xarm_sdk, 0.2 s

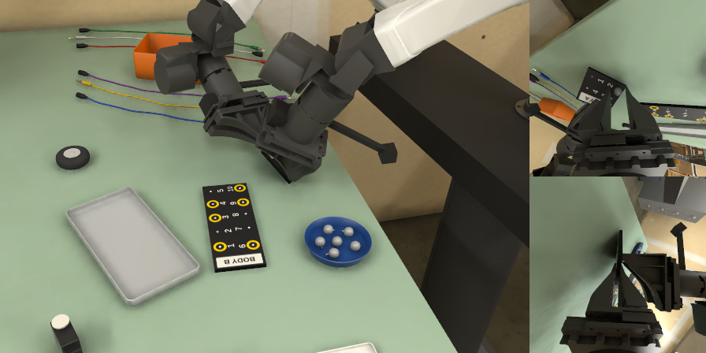R 449 -68 35, -15 85 -50, -25 45 86, 5. L 441 -9 25, 25 -45 -86, 48 83 -29, 26. Camera 776 644 563, -32 -73 -60, -93 38 3
right.set_servo_cartesian([448.9, -68.2, 34.5, 120.1, 8.3, -165.0])
right.set_gripper_position(60)
left.set_servo_cartesian([440.7, -9.0, 25.0, -161.3, 25.3, 158.0])
left.set_gripper_position(293)

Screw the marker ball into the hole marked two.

right.set_servo_cartesian([448.9, -68.0, 34.8, 120.2, 8.3, -164.9])
right.set_gripper_position(0)
left.set_servo_cartesian([444.2, -11.5, 27.4, -152.9, 16.7, 180.8])
left.set_gripper_position(292)
